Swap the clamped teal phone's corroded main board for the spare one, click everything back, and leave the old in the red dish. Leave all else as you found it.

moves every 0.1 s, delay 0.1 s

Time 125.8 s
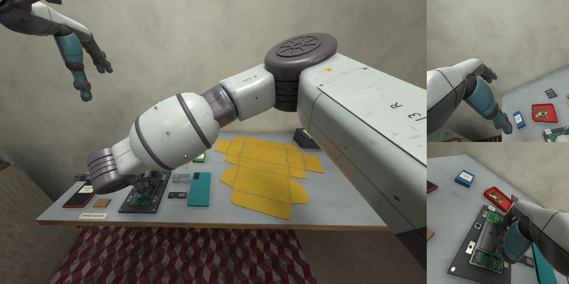C532 R442610342501600506510494599000t524545633i527569635m508554589e543510330 L419515355493594534513535407119t522514652i530370654m506370654e351548269

R500495500t501503499m500500496
R500493501i501496498m500500496e500493498
R500492507
R501491514500501500500m500501497
R503494524
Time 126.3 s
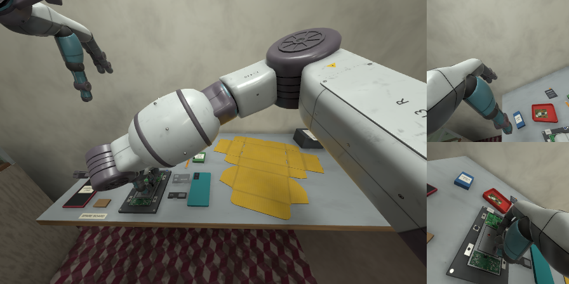C532 R442607343501600506510494599000t524545633i528569635m508554583e543508329 L419515355493594534513535407119t522514652i530370654m506370654e351548269

R503497532e508501501
R503501531500501501500e506502501
R502502525
R502504518500501500500
R501506512
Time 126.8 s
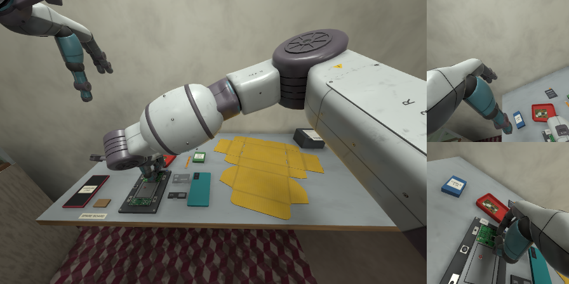C532 R443606356501600506512494599000t524545633i528569635m508555582e547509330 L419515355493594534513535407119t522514652i530370654m506370654e351548269

R500506506
R500505502
R500503501
hold
hold
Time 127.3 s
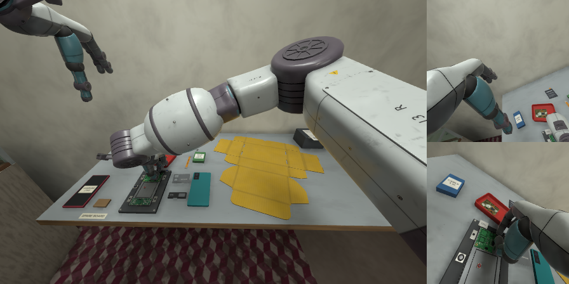C532 R444608360501600506513494599000t524545633i528569635m508555582e547511330 L419515355493594534513535407119t522514652i530370654m506370654e351548269

Ri500498499m500500499
Rt500501500i500499500
Rt500499500i500501500m500500501
Rm500500501
Rt500498500i500501500
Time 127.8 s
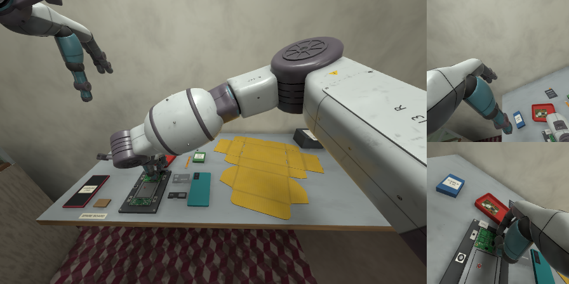C532 R443608360501600506513494599000t524545633i528569636m508555581e547511330 L419515355493594534513535407119t522514652i530370654m506370654e351548269

Rt500496500i499505500m500500504
Rt500497500m500500507
Rm500500507
Rm500500506
Rm500500503
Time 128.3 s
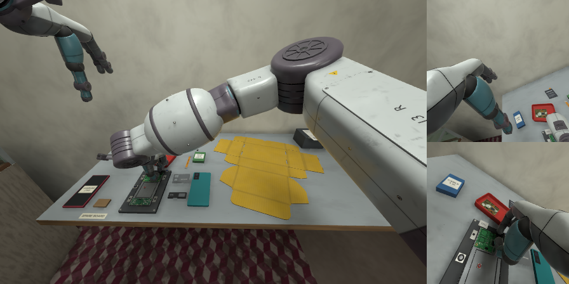C532 R443609360501600506513494599002t524542633i527574636m508554588e547511330 L419515355493594534513535407119t522514652i530370654m506370654e351548269

Rm500500503
R502500502500502500500
R503500503500503500500
R503500503m500500501
R501500503
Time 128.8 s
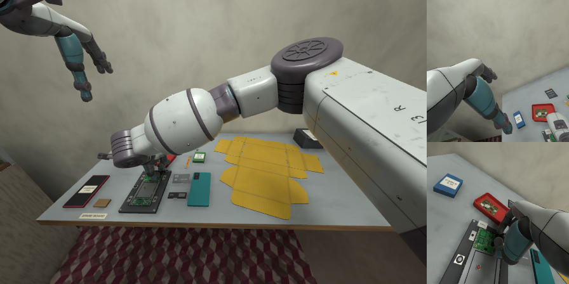C532 R444609361501600506515494599003t524541633i527575636m508554592e547511330 L419515355493594534513535407119t522514652i530370654m506370654e351548269

hold
R500500501
hold
R500500500
R498500499
R495500497
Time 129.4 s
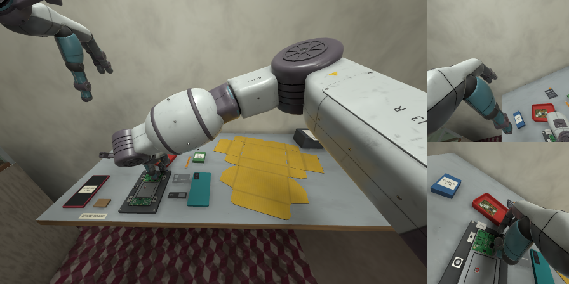C532 R444608361501600506515494599003t524541633i527575636m509554593e547511331 L419515355493594534513535407119t522514652i530370654m506370654e351548269

R489500498e489500499
R486500499e484499498
R489500502
R496500505
R501499509
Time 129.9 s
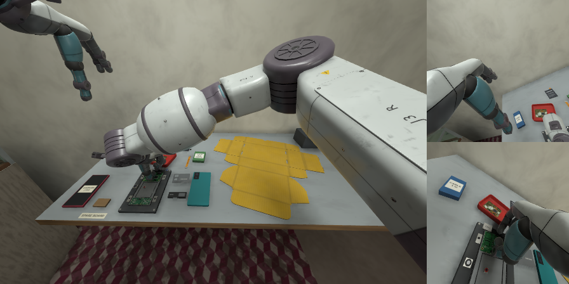C532 R440608361501600506515494599003t524541633i527575636m509554593e542511330 L419514355493594534513535407119t522514652i530370654m506370654e352548269

R503500510
R503500507
R503501502
R503500500
R503500500
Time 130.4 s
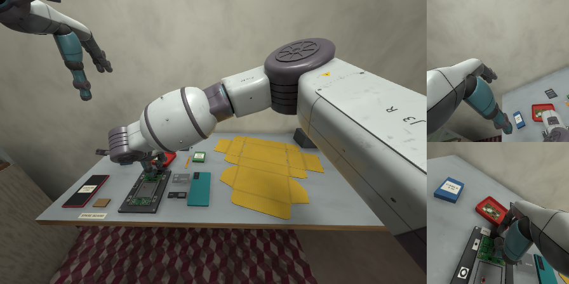C532 R441608364501600506515494599003t524541633i527575636m509554593e543512330 L419514355493594534513535407119t522514652i530370654m506370654e352548269

hold
R501500500
hold
hold
R499498500
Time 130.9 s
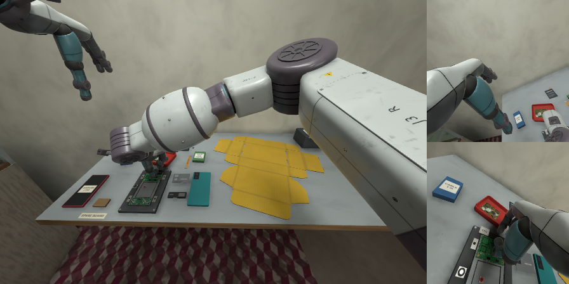C532 R441608364501600506515494599003t524541633i527575636m509554593e544512330 L419514355493594534513535407119t522514652i530370654m506370654e352548269

R498496500
R499493499
R502491498
R506490496
R511491494500498500500e512489498
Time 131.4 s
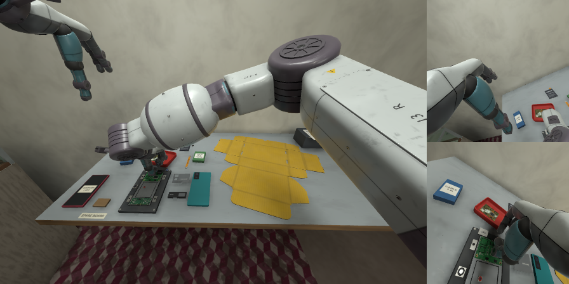C532 R442605364501600506515494599003t524541633i527575636m509554593e545510330 L419514355493594534513535407119t522514652i530370654m506370654e352548269

R514493491
R516495490500498500500
R511499493
hold
R500500500
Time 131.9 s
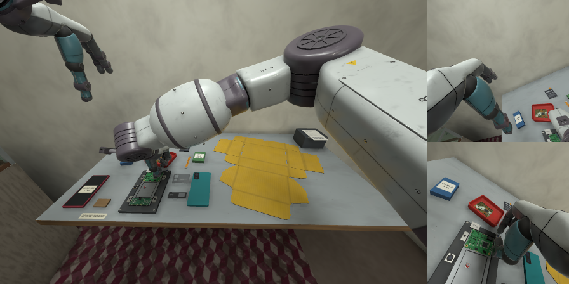C532 R448603360501600506513494599003t524541633i527575636m509554593e551507330 L419515355493594534513535407119t522514652i530370654m506370654e351548269

hold
R500500499
R498500496
R496500491
R493500486500499500500
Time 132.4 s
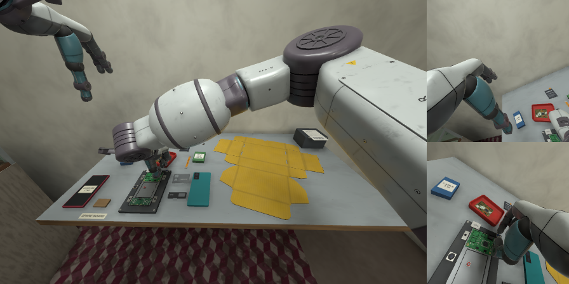C532 R447603359501600506513494599003t524541633i527575636m509554593e551507329 L419515355493594534513535407119t522514652i530370654m506370654e351548269

R490501481e490498499
R487501475500498500500e486496498
R485501470500498500500e482495497
R486501471500498500500
R489500476
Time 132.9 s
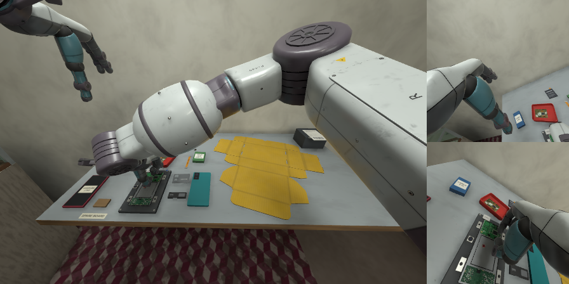C532 R441603347500600506510494599003t524541633i527575636m509554593e545506329 L419515355492594534513535407119t522514652i530370654m506370654e351548269

R494501486
hold
hold
hold
R494505501500499500500
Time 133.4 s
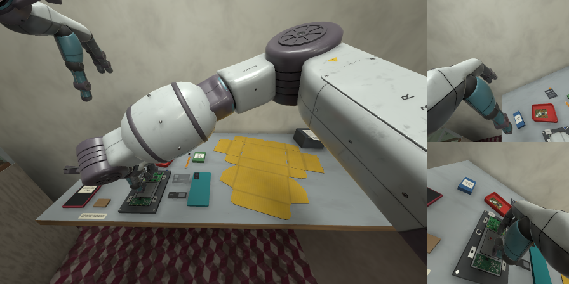C532 R439603342500600506509494599003t524541633i527575636m509554593e542506328 L419515355493594534513535407119t522514652i530370654m506370654e351548269

R489510501500498500500
R490514501
R495513501500499500500
R498510501500499500500
R500506500e498501500
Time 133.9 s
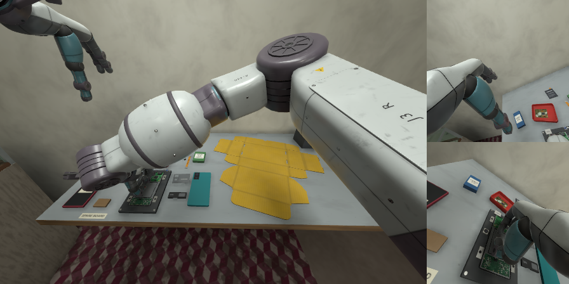C532 R436609342501600506507494600003t524541633i527575636m509554593e538510329 L419515355493594534513535407119t522514652i530370654m506370654e352548269

R500503500
hold
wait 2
Rt500503500i500496500
Rt500505500i500495500
Ri501495500
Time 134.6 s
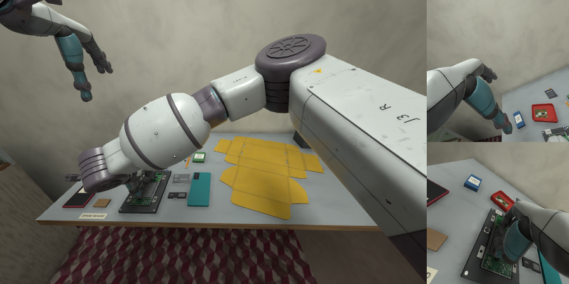C532 R435610342500600506507494600002t524542633i527574636m509554593e538510329 L419515355493594534513535407119t522514652i530370654m506370654e351548269

Rt500504500i501495500
Rt500503500i501495500
Rt500499500i500499500
Rt500501498i500498498m500500498
Rt501503498i500498498m500499496
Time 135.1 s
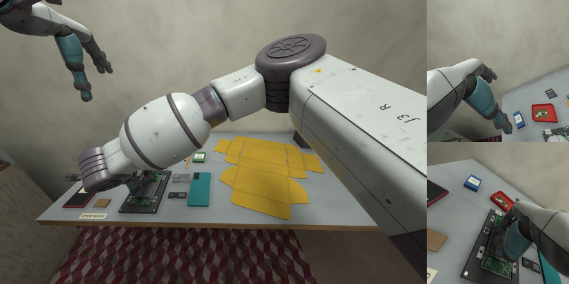C532 R435609343500600506507494600000t524546634i528569636m509554593e538510329 L419515355493594534513535407119t522514652i530370654m506370654e351548269

Rt501504498i501497498
R500498500m500500496
R500496500m500500496
R500494500m500500496
R500492503m500500496
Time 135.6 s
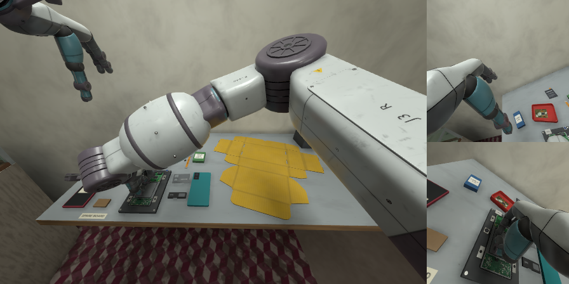C532 R435609342500600506507494600000t524546633i528569635m509554587e538510329 L419515355493594534513535407119t522514652i530370654m506370654e351548269

R501491510500501500500
R503492520500502500500m500500497e506497500
R505496528500504500500m500501497e505498500
R506499531500504500500
R505502528500504500500
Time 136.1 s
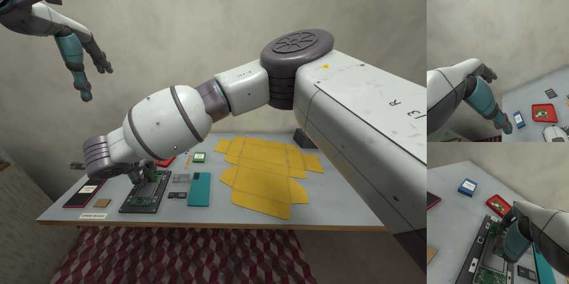C532 R436605350501600506510494599000t524546633i528569635m509554582e540508329 L419515355493594534513535407119t522514652i530370654m506370654e351548269

R503503521500503500500
R502505514
R501506508501501500500
R501506504
R500505501
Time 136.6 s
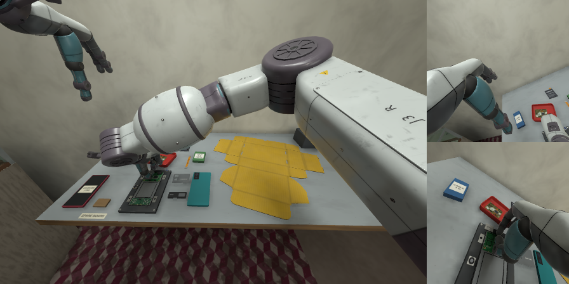C532 R438607360501600506514494599000t524546633i528569635m509555581e541511330 L419515355493594534513535407119t522514652i530370654m506370654e352548269

hold
hold
hold
Rt500502499i500498499
Rt500501500i500499500
Rt500499500i500501500
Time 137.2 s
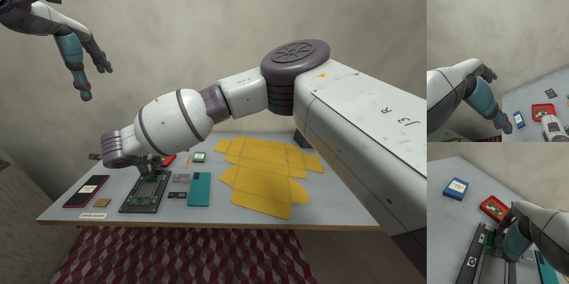C532 R438608360501600506514494599000t524546633i528569635m509555581e541512330 L419515355493594534513535407119t522514652i530370654m506370654e352548269

hold
Rt500498500i500502500
Rt500496500i499505500m500499504
Ri499505500m500500507
Rt500498500m500499509
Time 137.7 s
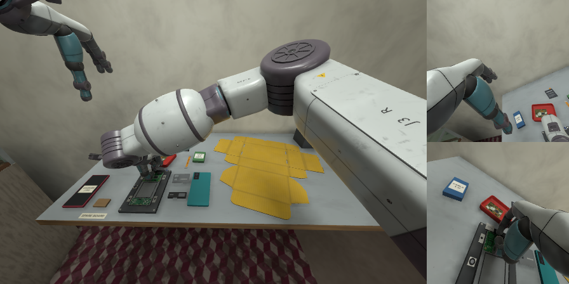C532 R438608360501600506514494599000t524544633i528571635m509555582e541512330 L419515355493594534513535407119t522514652i530370654m506370654e352548269

Rm500500507
Rm500500505
R500500501e498497499
R501500503500501500500
R501500504
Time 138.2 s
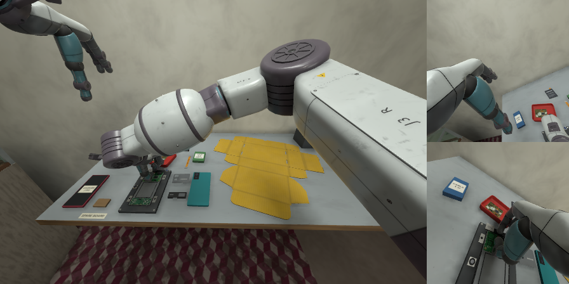C532 R438608360501600506514494599002t524542633i527575635m509554592e541512330 L419515355493594534513535407119t522514652i530370654m506370654e351548269

R501500504m500500501
hold
hold
R500500501
hold
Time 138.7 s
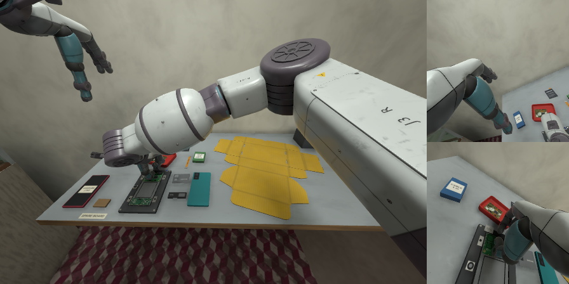C532 R439608361501600506515494599002t524542633i527575635m509554593e541512330 L419515355493594534513535407119t522514652i530370654m506370654e351548269

R499500499
R497500498
R494501497
R492500499
R492500501
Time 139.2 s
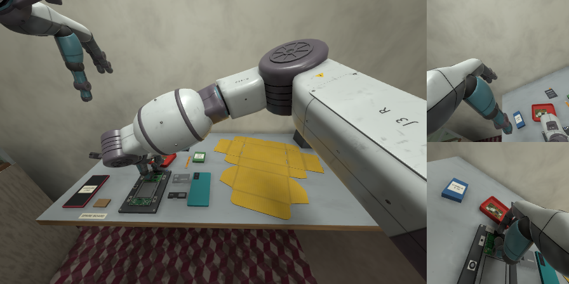C532 R437608361501600506515494599002t524541633i527575635m509554593e540512330 L419515355493594534513535407119t522514652i530370654m506370654e351548269

R495500503
R499500505
R502500509
R503500509
R503500505e504498500
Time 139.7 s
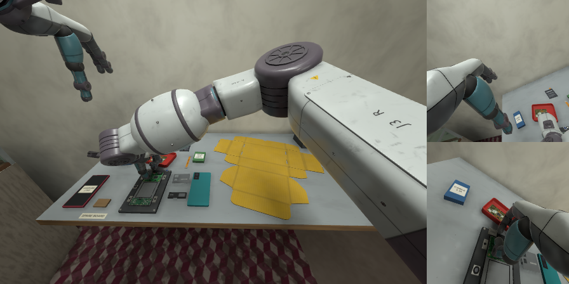C532 R436608363501600506515494599002t524541633i527575635m509554593e539513330 L419515355493594534513535407119t522514652i530370654m506370654e351548269

R503499501e502495499
R503499500
R503500500
hold
hold
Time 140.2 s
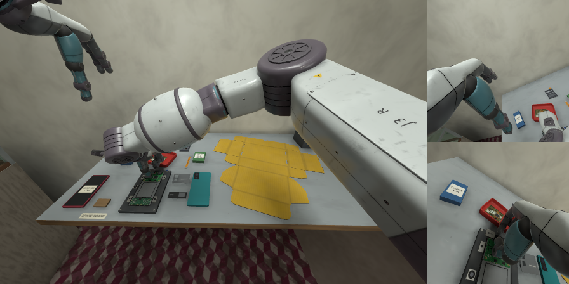C532 R437608364501600506515494599002t524542633i527575635m509554593e540512330 L419515355493594534513535407119t522514652i530370654m506370654e352548269

hold
R499499500
R498497500
R499494499
R502489497
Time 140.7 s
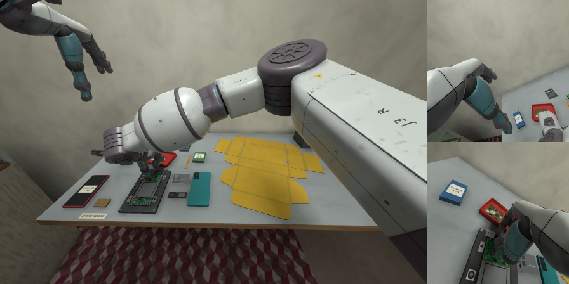C532 R437608364501600506515494599002t524542633i527575635m509554593e540512330 L419515355493594534513535407119t522514652i530370654m506370654e351548269

R509487493
R516488488
R516493488500499500500
R509497493
Re502496499
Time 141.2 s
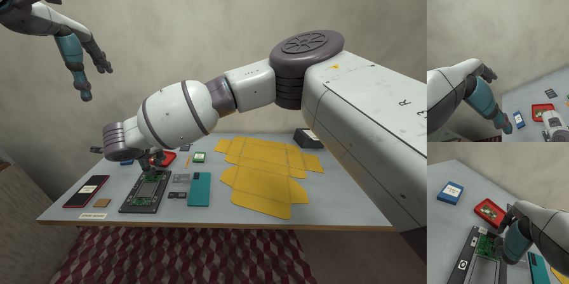C532 R442602360501600507515493599002t524542633i527575635m509554593e545508330 L419515355493594534513535407119t522514652i530370654m506370654e351548269

R499501500499500500500
R499500500
hold
R499499498t500499500i499502500
R495500494
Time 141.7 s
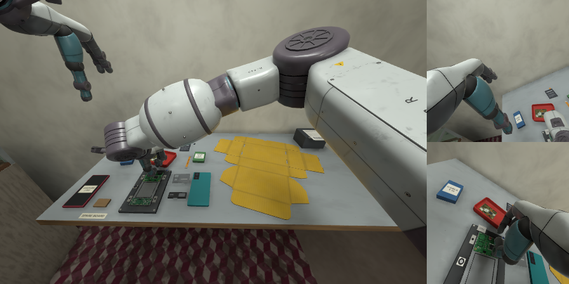C532 R442602360501600506514494599002t524542633i527575635m509554593e546507329 L419515355493594534513535407119t522514652i530370654m506370654e352548269

R491501489
R488501485t500499500
R485501480
R480501474e477497496
R478501471
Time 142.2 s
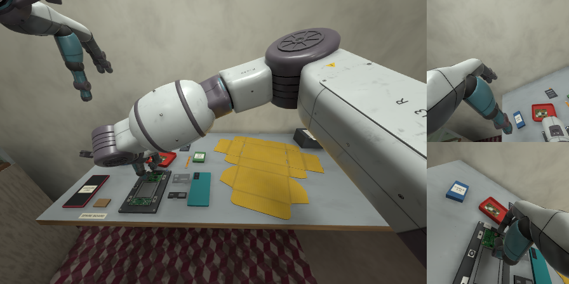C532 R438603354501600506515494599004t524541633i526577635m509554593e541508329 L419515355492594534513535407119t522514652i530370654m506370654e351548269

R481501474
R487501482
R494501492
hold
hold
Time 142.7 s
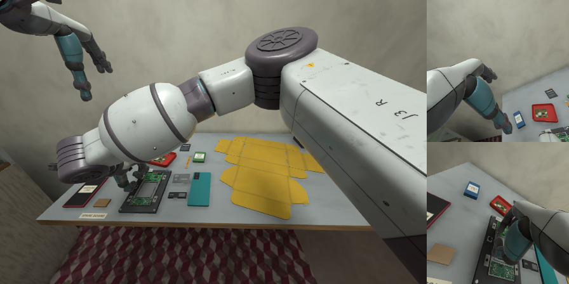C532 R430603343501600506514494599005t524540633i526577635m509554593e532508327 L419515355493594534513535407119t522514652i530370654m506370654e352548269

R500500500
R497503500500501500500
R492509501500502500500
R490514501500503500500
R492515501500503500500e490516502
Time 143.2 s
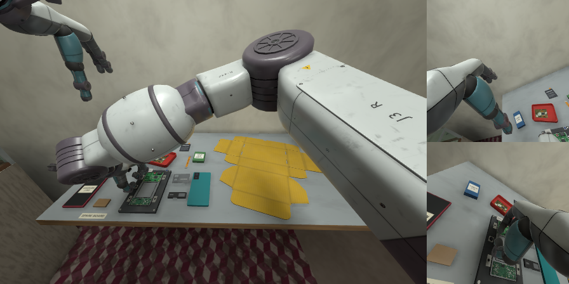C532 R428605343501600506516494599005t524540633i526577635m509554593e530509328 L419515355492594534513535407119t522514652i530370654m506370654e351548269

R496512501500502500500e494517503
R499509500e500517504
R500505500e502513503
Re501508502
hold
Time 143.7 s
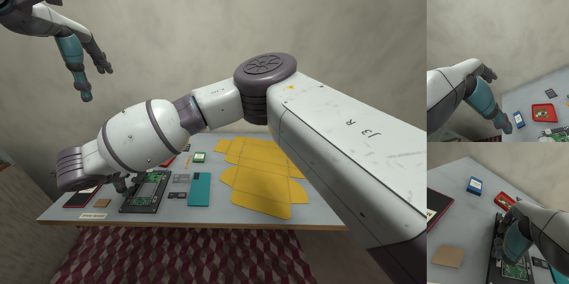C532 R426610343501600506519494598004t524540633i526576635m509554593e527517329 L419515355492594534513535407119t522514652i530370654m506370654e351548269

hold
Rt500502500i500498500
Rt500505500i500495500
hold
Ri500495500
Rt500499500i500499500
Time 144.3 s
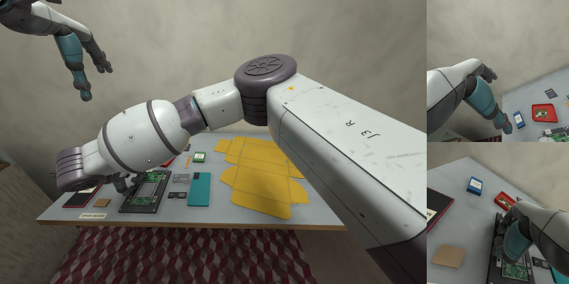C532 R426610343501600506519494598000t524544633i527573636m509554593e528518329 L419515355493594534513535407119t522514652i530370654m506370654e351548269

Rt501501499i501497498m500500498
Rt501502498m500499496
R500499500t501504498i501496498
R500497500m500500496
R500495500t500503499m500500496
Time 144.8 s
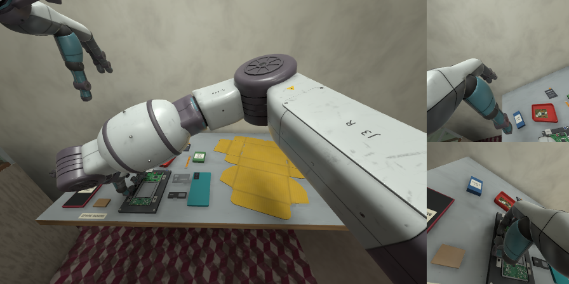C532 R426610343501600506519494598000t524543633i527572635m509553589e528518329 L419515355493594534513535407119t522514652i530370654m506370654e352548269

R500493501m500500496
R502490506m500500496
R505489512
R509492521500498500500m500500497
R512496527500497500500e518497503
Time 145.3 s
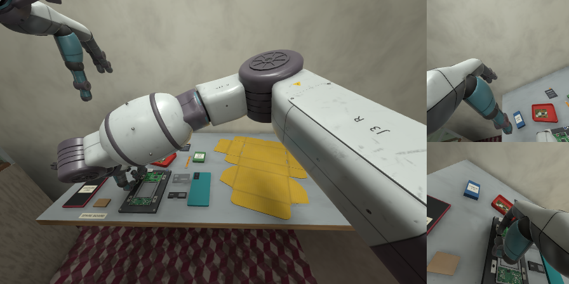C532 R427605347501600506519494598000t524543633i527572635m509554584e530516329 L419515355493594534513535407119t522514652i530370654m506370654e352548269

R512500527m500501498e518498503
R510502523500498500500e514502503
R506505515e509502502
R504507510
R502506505
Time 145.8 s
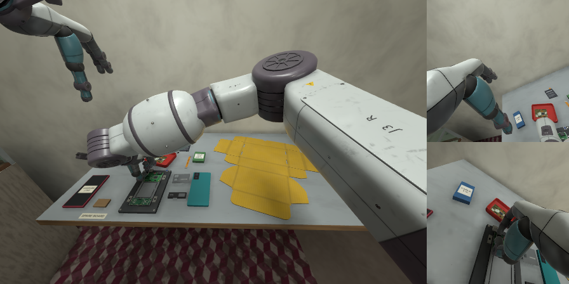C532 R432607358501600505515494599000t524543633i527572635m509555581e537516330 L419515355493594534513535407119t522514652i530370654m506370654e351548269

R501506502
hold
hold
R500500500
hold
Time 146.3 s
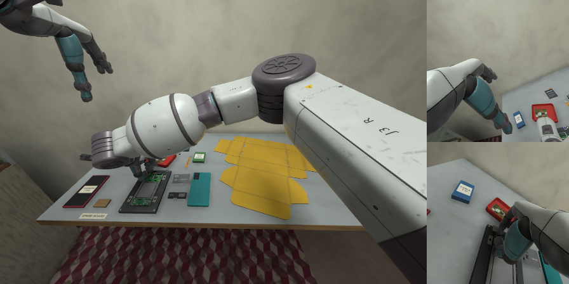C532 R433609359501600506515494599000t524543633i527572635m509555581e537517331 L419515355493594534513535407119t522514652i530370654m506370654e351548269

Ri500498499
Rt500501500i500499500
Rt500499500i500501500
hold
Rt500498500i500502500
Rt500497500i499504500m500500504
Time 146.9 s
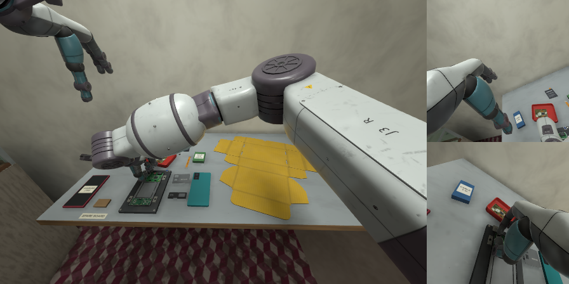C532 R433609359501600506515494599001t524543633i527573635m509555581e537517331 L419515355493594534513535407119t522514652i530370654m506370654e351548269

Rt500498500m500500507
Rm500500508
R501500501m500500507
R502500502
R503500503500501501500
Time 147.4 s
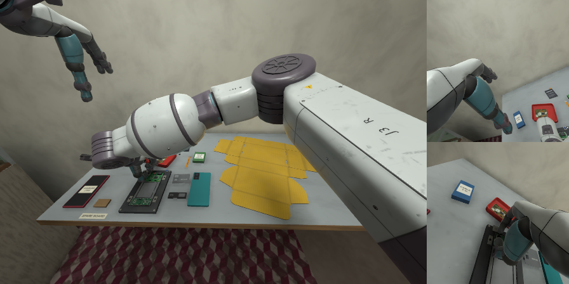C532 R433609359501600506515494599005t524540633i526577635m509554590e538517331 L419515355493594534513535407119t522514652i530370654m506370654e351548269

R503500502m500500502
R501500502m500500501
hold
R500500501
hold
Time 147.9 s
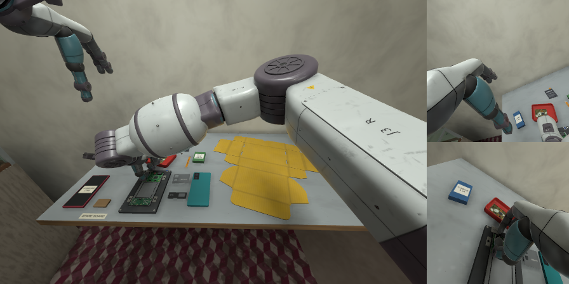C532 R433609360500600506516494599005t524540633i526577636m509554593e539518331 L419515355493594534513535407119t522514652i530370654m506370654e351548269

R500500500
R498500499
R495500498
R490500498
R487500499
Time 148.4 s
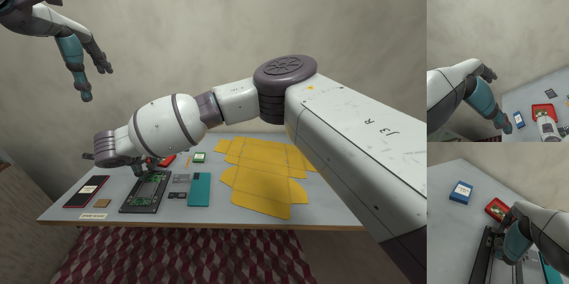C532 R433608360500600506516494599005t524540633i526577636m509554593e538518331 L419515355492594534513535407119t522514652i530370654m506370654e351548269

R490500502
R496500505
R501500509e500499500
R503500512e500499500
R503500509
